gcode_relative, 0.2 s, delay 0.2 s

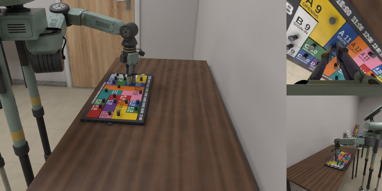R 563 186 40, 0 0 -100, 46 -89 0, 12. Base. Camera 452 -954 517, 14 89 -44, 99 -15 1

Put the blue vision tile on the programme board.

G91 G1 X0.0 Y0.0 Z0.0 A0.0 B0.0 C0.0 S27.8
